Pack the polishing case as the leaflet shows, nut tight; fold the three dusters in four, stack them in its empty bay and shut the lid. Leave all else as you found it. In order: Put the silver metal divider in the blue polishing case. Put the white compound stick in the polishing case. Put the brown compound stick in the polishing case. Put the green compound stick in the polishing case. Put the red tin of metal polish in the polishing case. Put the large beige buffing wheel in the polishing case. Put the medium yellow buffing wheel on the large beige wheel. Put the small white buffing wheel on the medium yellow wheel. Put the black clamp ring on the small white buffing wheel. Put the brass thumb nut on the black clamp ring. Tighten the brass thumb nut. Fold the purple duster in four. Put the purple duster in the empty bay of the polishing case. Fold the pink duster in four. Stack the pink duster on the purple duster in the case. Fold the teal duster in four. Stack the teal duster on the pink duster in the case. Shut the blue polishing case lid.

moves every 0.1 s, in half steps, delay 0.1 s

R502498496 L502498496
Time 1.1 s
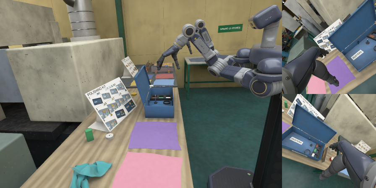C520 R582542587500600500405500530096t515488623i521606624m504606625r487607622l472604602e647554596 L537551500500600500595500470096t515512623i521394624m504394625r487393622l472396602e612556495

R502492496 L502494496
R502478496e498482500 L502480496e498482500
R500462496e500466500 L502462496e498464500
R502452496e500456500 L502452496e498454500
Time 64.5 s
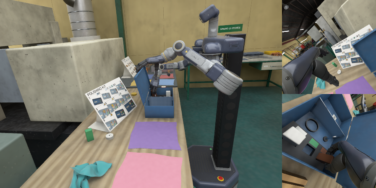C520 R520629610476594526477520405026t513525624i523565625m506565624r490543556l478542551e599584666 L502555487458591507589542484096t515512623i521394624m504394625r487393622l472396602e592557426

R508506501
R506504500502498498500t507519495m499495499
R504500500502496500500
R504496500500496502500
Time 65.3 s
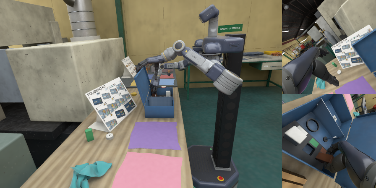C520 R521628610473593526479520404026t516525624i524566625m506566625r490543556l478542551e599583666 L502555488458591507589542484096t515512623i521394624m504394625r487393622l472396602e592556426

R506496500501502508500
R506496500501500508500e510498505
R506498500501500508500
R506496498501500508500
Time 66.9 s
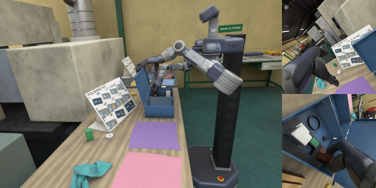C520 R523627609455584529475519405026t516526624i524567625m506566625r490543556l478542551e610588666 L502555488458591507589542484096t515512623i521394624m504394625r487393622l472396602e592557426

R502498500
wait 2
Rt501517495
R502498500500498500500
R502498500498496500500
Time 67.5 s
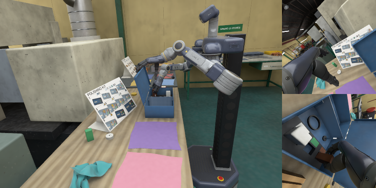C520 R523627609455584529475519405026t516526624i524567625m506566625r490543556l478542551e610588666 L502555488458591507589542484096t515512623i521394624m504394625r487393622l472396602e592557426

R502498502498496502500
R502498502498496502500
R500498500498494502500
hold
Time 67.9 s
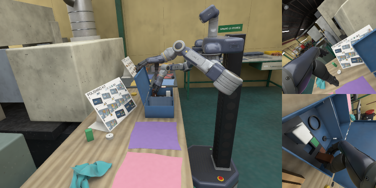C520 R523627609453584526478517404026t516526624i524567625m506566625r490543556l478542551e611588666 L502555488458591507589542484096t515512623i521394624m504394625r487393622l472396602e592557426

R502498502500496500500
R502498502500496500500
hold
R502498500498498500500t500517495
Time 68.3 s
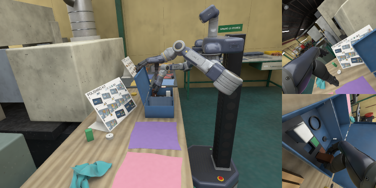C520 R522627609452584524481517403026t516526624i524567625m506566625r490543556l478542551e611587667 L502555488458591507589542484096t515512623i521394624m504394625r487393622l472396602e592557426

hold
hold
hold
R502500500
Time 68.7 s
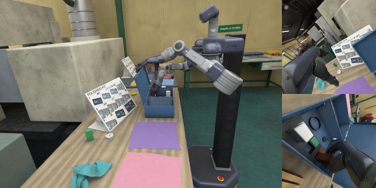C520 R522627609452585523482516403026t514526624i524567625m506566625r490543556l478542551e611587667 L502555488458591507589542484096t515512623i521394624m504394625r487393622l472396602e592557426

R502504500
R502504500
R502504500
R502504500
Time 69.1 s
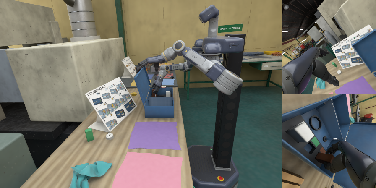C520 R522628609452585523482516403026t514526624i524567625m506566625r490543556l478542551e611587667 L502555488458591507589542484096t515512623i521394624m504394625r487393622l472396602e592557426

R502504500
R502504502
R502504502t504516496m500492497
hold
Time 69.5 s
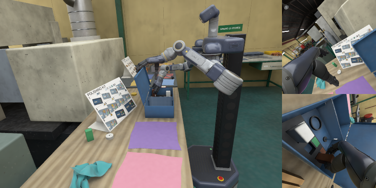C520 R522628609452585523482516403025t513527624i524567625m506567625r490543556l478542551e612588666 L503555487458591507589543484096t515512623i521394624m504394625r487393622l472396602e592557426

hold
R502502502
R502500502
R502498502
R502498500
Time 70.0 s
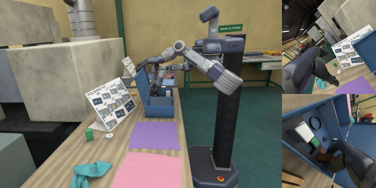C520 R522628609452585523482516403025t513527624i524567625m506567625r490543556l478542551e612588666 L502555487458591507589542484096t515512623i521394624m504394625r487393622l472396602e592557426

R502496498
hold
R502496496
hold
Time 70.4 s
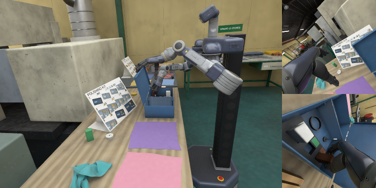C520 R522628609452585523482516403026t515526624i524567625m506566625r490543556l478542551e611588667 L502555488458591507589542484096t515512623i521394624m504394625r487393622l472396602e592557426

R502498498
hold
hold
Rt504517495
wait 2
